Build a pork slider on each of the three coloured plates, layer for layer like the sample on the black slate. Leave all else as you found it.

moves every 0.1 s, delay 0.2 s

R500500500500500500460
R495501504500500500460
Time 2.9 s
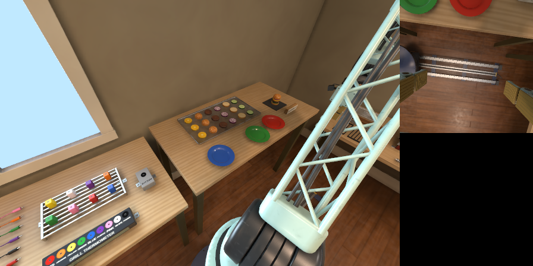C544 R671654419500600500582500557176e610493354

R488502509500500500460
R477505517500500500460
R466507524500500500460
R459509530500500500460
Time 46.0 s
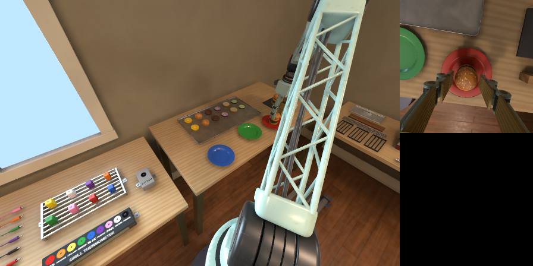C544 R627674473500600500582500557070e588514390

hold
hold
hold
hold
R500490500
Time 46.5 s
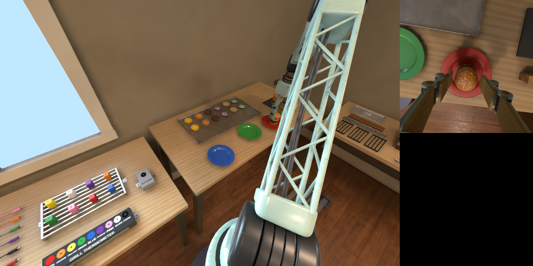C544 R627674473500600500582500557071e588514390

R499479500
R495465503
R487461508
R471474516
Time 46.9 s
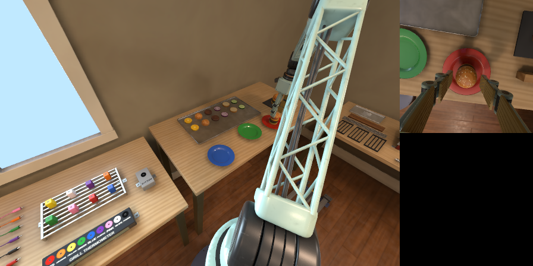C544 R627666473500600501582500557071e586510388

R457494523
R450511528
R450515528
R450517526
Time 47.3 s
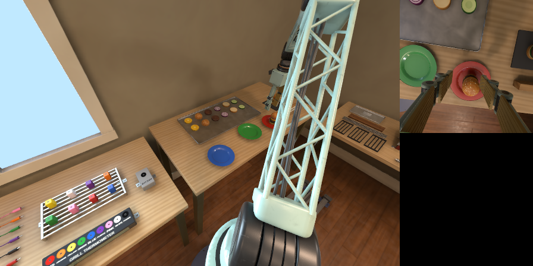C544 R611661481500600500582500557071e577509391

R451518527
R451517526
R451517526
R451518527
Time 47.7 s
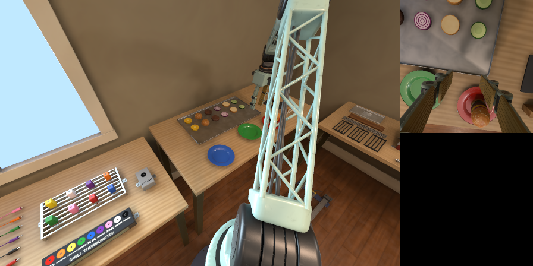C544 R591668493501600499582500557071e565516400

R452517526
R456515524
R462513521
R473510515
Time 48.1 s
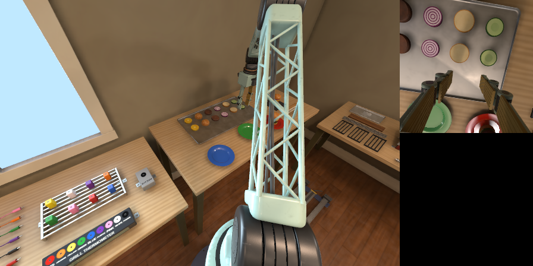C544 R572675503501600499582500557071e554524408

R483506510
R492503504
hold
hold
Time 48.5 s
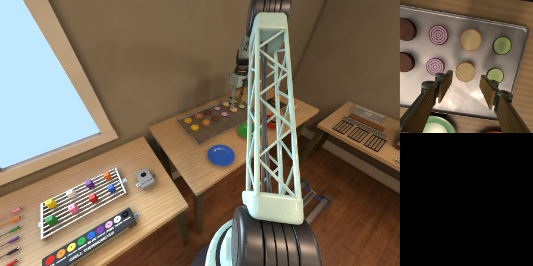C544 R563678508501600499582500557071e549528411

hold
R498509502
R496518503
R496525503
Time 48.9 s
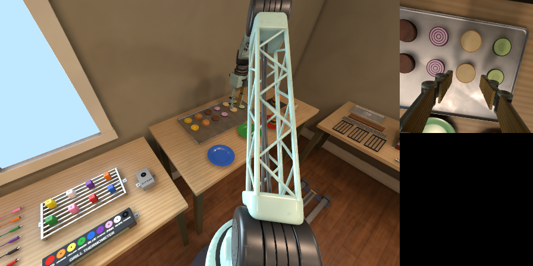C544 R563678508500600500582500557070e549529411

R498523501500500500485
R500516500
R500508500
hold
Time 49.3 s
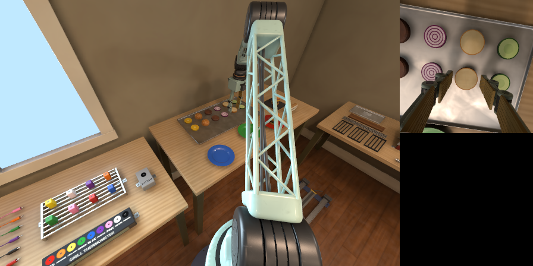C544 R562688509500600499582500557062e549535414

hold
hold
hold
hold
R500492499
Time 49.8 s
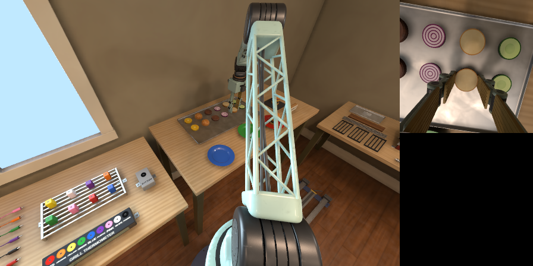C544 R562688509500600500582500557056e549534414

R501483496
R505476484
R509476471
R513484458
R515493451
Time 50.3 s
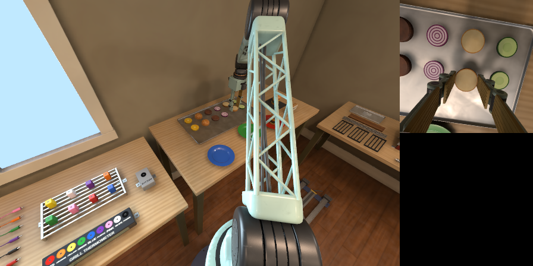C544 R563681504500600500582500557055e550525408

R515500448
R515499448
R516498448
R515499450
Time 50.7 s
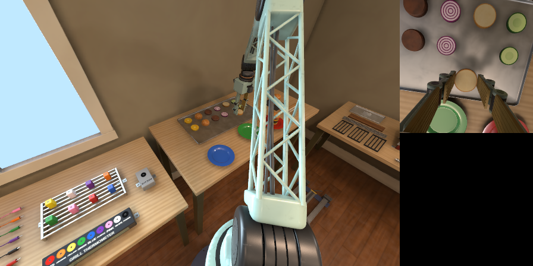C544 R569678485500600502582499557055e554510398

R513500455
R511500462
R508500473
R506500482
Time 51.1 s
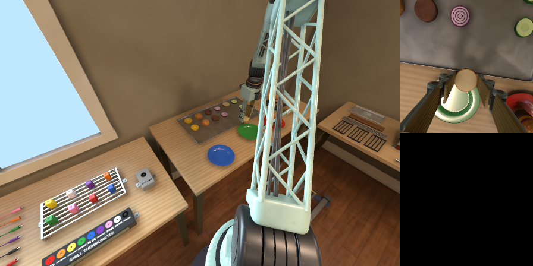C544 R574678465500600502582499557055e558501390

hold
R501500498
hold
hold
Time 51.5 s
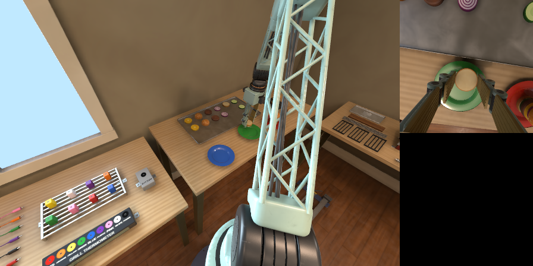C544 R576678458500600501582500557055e559499388

hold
R502502491
R505504482
R507510477
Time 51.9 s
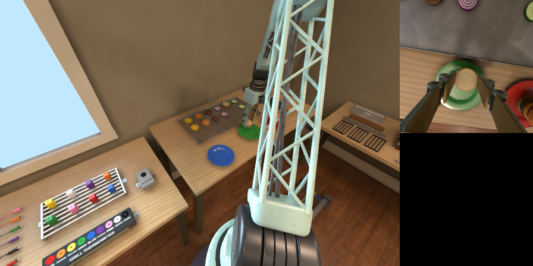C544 R577678458500600500582500557055e560499388

R507516479
R505521486
R503520493500500500511
R501513498
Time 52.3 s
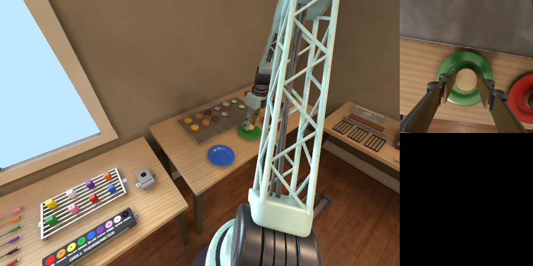C544 R579683449500600500582500557055e563500388

R500506499
hold
hold
hold
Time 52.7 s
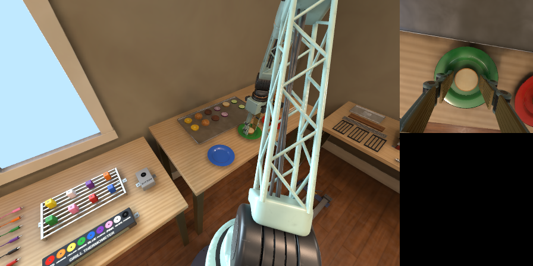C544 R580688449500600500582500557067e563502390

hold
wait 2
R500491501
R500481504500500500497
R500475519
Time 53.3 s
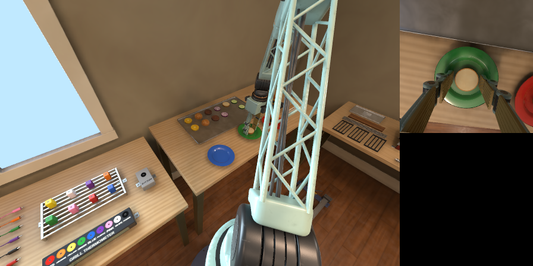C544 R579687448500600500582500557067e563501389

R500477537
R501486552499500500500
R501495557
R500501559
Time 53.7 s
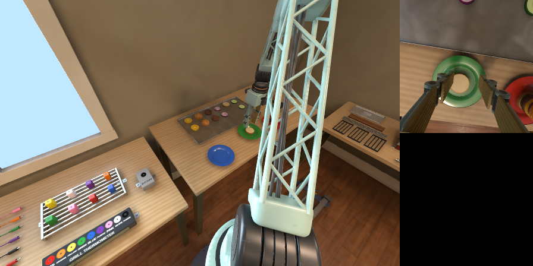C544 R580677462500600500582500557064e561501390

R500502560
R500500560
R501502560
R500502560
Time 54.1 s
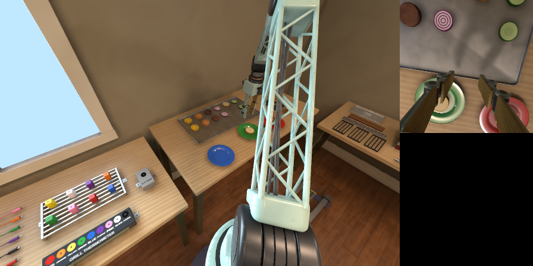C544 R580677486500600498582502557064e560515401

R500502559
R500502555
R500502547
R500501535
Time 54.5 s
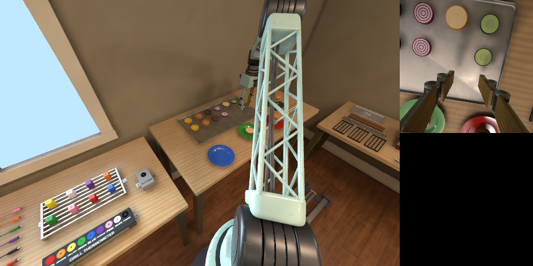C544 R580677509500600497582502557064e560533411

R500501523
R501501511
R501501504
hold
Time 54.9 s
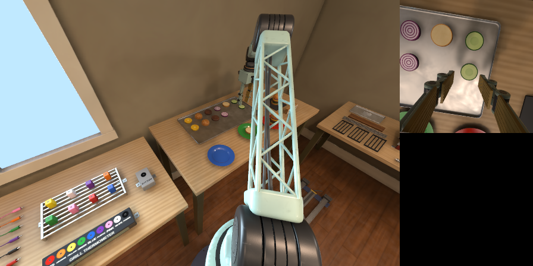C544 R580677519500600498582501557064e559543416

hold
R500509503
R500519506
R500528505
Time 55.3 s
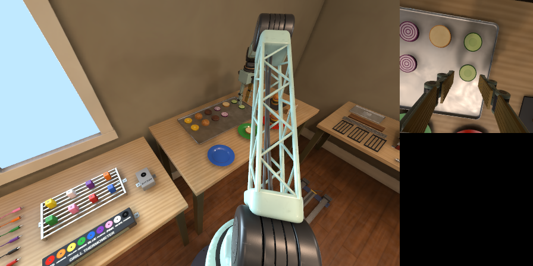C544 R581678520500600500582500557064e560542416

R500527502500500500485
R500517500
hold
R500501500
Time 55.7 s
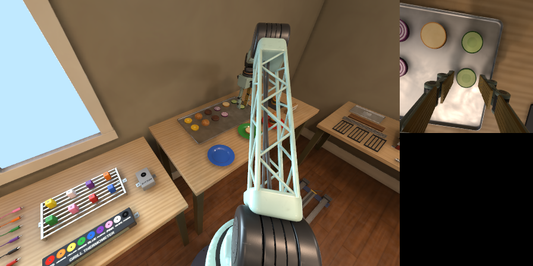C544 R581688521500600499582501557063e560550419

hold
hold
hold
hold
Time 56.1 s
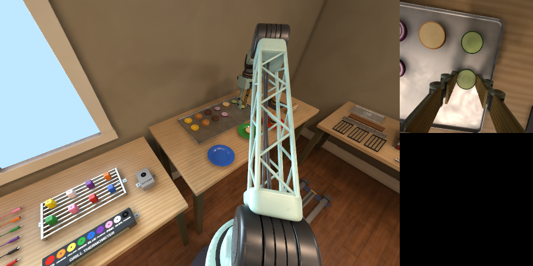C544 R581688521500600500582500557049e560549419

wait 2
R500493500
R500484497
R499475485
R498473471
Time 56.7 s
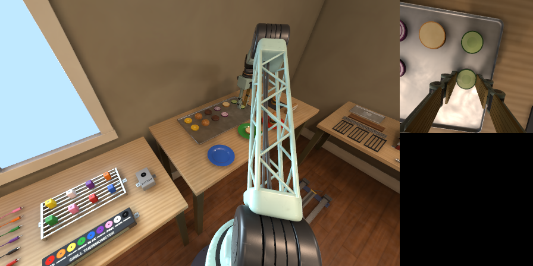C544 R580687521500600500582500557049e560547418

R498480458
R498490450
R497498446
R497497446
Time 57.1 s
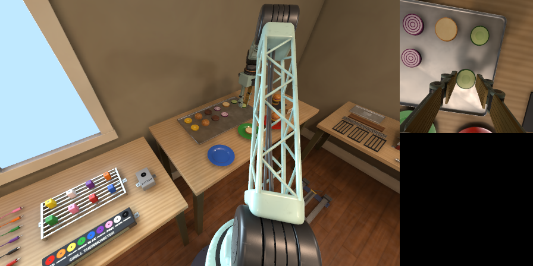C544 R580678508500600501582499557049e559527409

R497498447
R497499447
R496498447
R496498448
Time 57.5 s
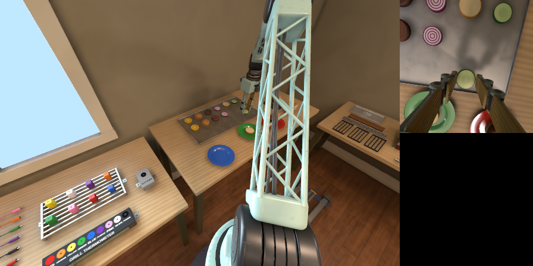C544 R578678486500600502582499557049e559511398

R497498453
R498499460
R499500472
R499500482
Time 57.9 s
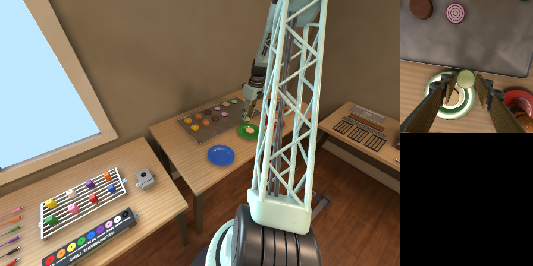C544 R577677465500600502582499557049e559501390

R500500493
hold
R500500500
hold
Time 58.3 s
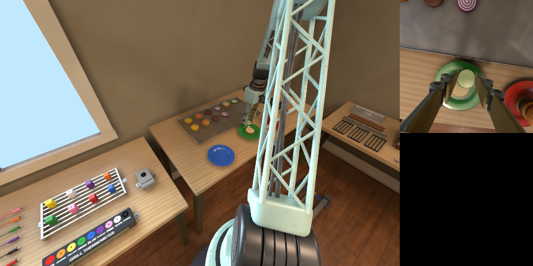C544 R577677459500600501582500557049e559499388

hold
hold
R503501492
R505503482
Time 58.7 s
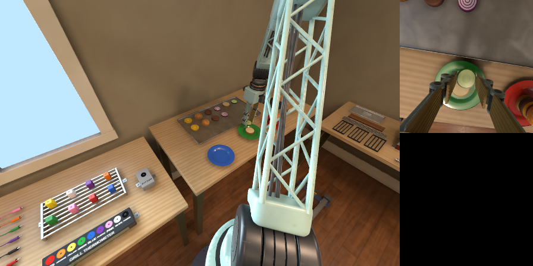C544 R577677459500600500582500557049e559499388

R507508476
R506512477
R505516484
R503515492500500500514
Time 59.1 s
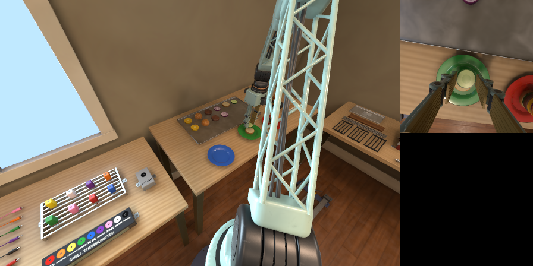C544 R579679452500600500582500557049e562498386

R501510499
R499504500
hold
hold
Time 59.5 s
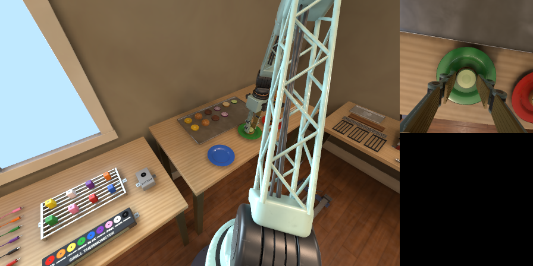C544 R580684449500600501582500557063e563499388

hold
hold
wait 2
R499493501
R495486503500500500509
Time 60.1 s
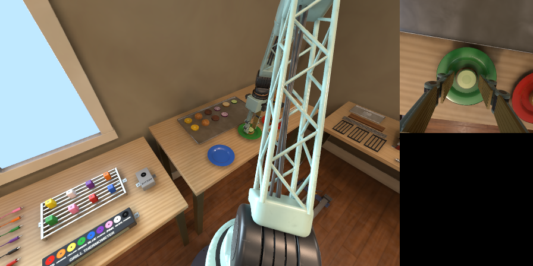C544 R579684449500600500582500557063e563500388

R482483511
R469487520
R459494526
R456498527
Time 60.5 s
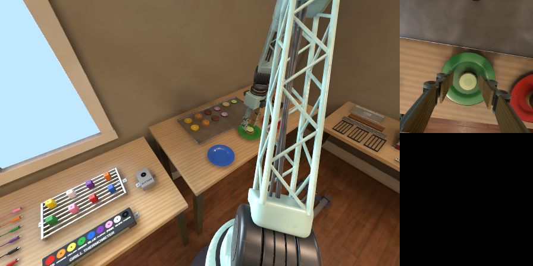C544 R573678453500600501582500557072e557497387

R455500528500500500500
R455500528
R456499528
R456501528
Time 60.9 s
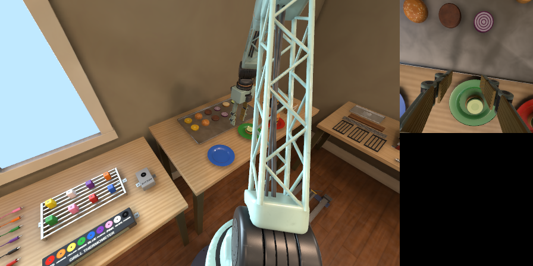C544 R554678464501600499582500557072e545501392

R456501528
R457500527
R462500524
R468501520
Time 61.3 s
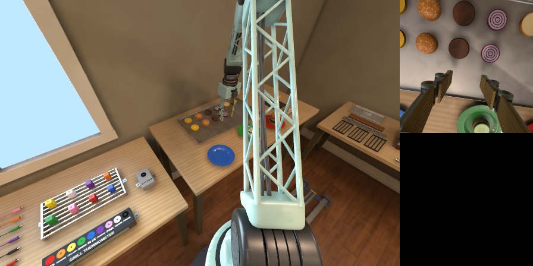C544 R536677476501600499582499557072e533506397

R478500515
R486500509
R494501504
hold
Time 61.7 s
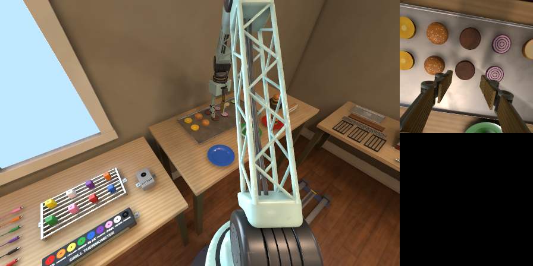C544 R526678483501600499582500557072e527509400

hold
hold
R498509501
R496519503
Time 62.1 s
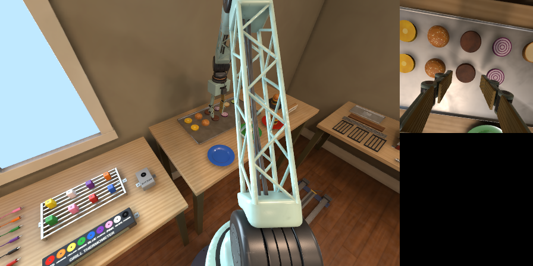C544 R525678483500600500582500557072e527509400

R496527503
R498525501500500500481
R500516499
R500507500
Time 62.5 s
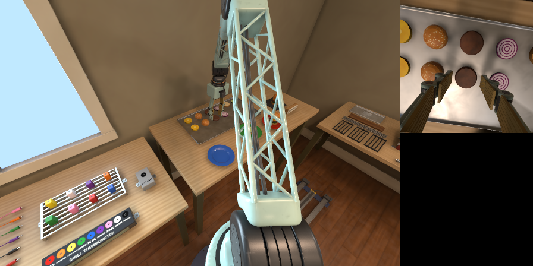C544 R524687484500600499582500557072e526516404

R500501500
hold
hold
hold
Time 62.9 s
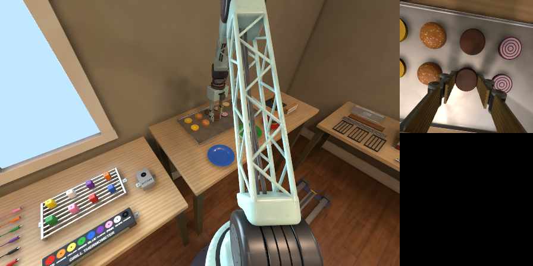C544 R524689484500600500582500557053e526516405

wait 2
R500500500
R500495500
R500487500
R508478495
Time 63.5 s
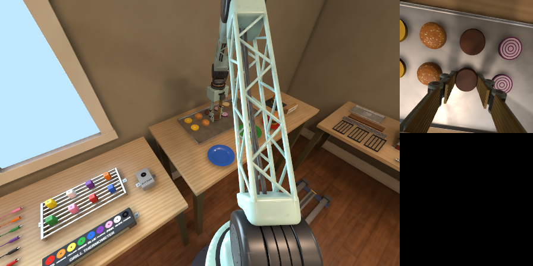C544 R524688484500600500582500557053e526516405

R521472487
R535476479
R543485474
R546495471
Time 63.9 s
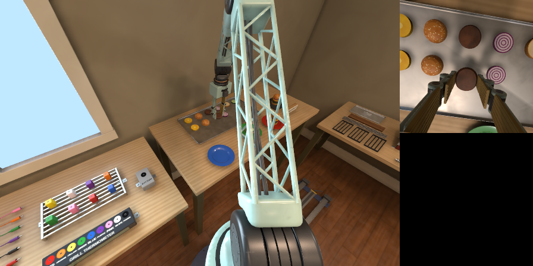C544 R532678479500600501582499557053e531507399

R548497470
R548496470
R548496471
R545497473
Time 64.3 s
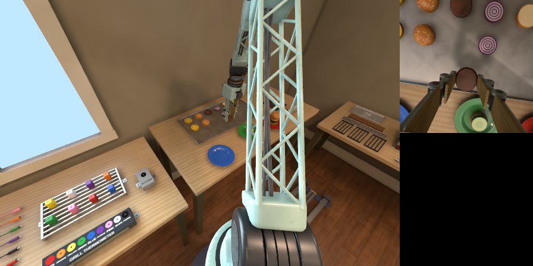C544 R551676467499600501582500557053e543500392

R540497476
R531497481
R521498487
R512500493
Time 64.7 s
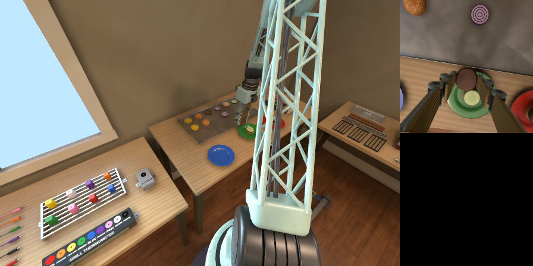C544 R568675457499600501582500557053e554496387

hold
R501500500
hold
hold
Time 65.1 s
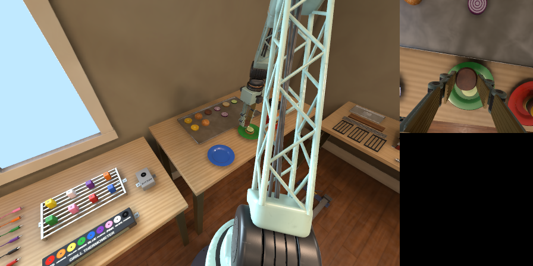C544 R571675455500600500582500557053e556496386

R507501495
R515503489
R521507486
R520511486
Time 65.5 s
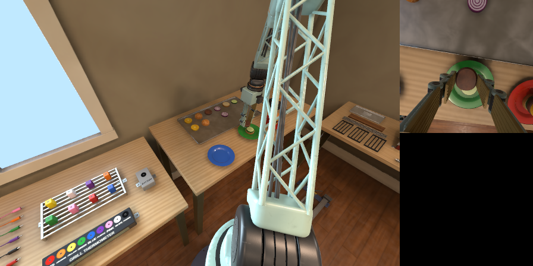C544 R574676453500600500582500557053e557495385

R513515490
R506515496500500500517
R501511499
hold
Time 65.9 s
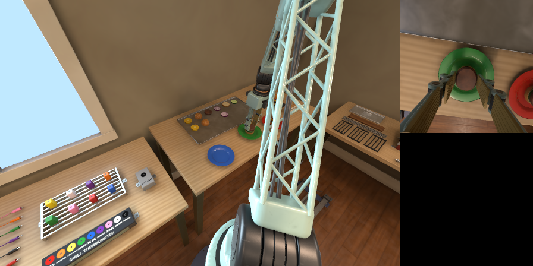C544 R580681449499600500582500557053e563498386

hold
hold
hold
hold
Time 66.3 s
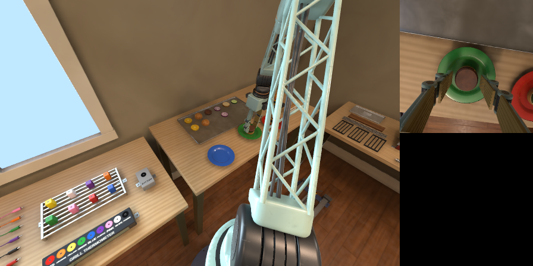C544 R580682449500600500582500557070e563498387

hold
R500491500
R497481500500500500497
R484473502
R468474503
R454484505
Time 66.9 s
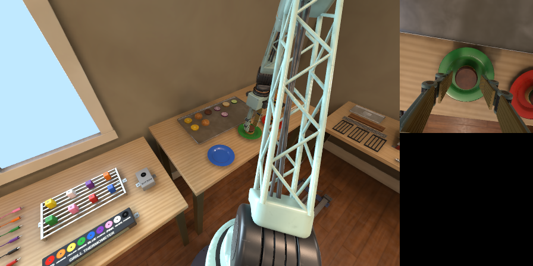C544 R579677449500600500582500557067e560494384

R446496505
R443505507
R442505506
R443503506
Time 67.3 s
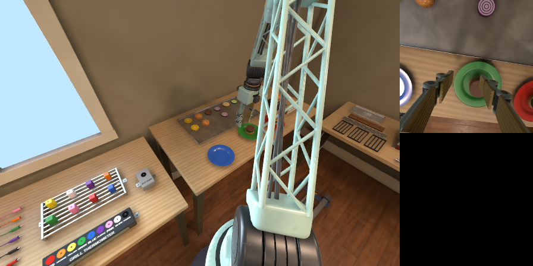C544 R559672451501600500582499557067e546491383

R443503506
R443503507
R443504506
R442504506
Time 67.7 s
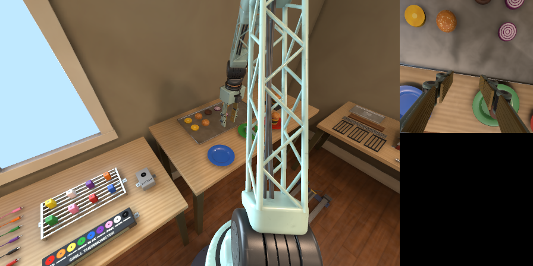C544 R536673453501600500582499557067e531492386

R443504506
R443504506
R444504506
R449504505
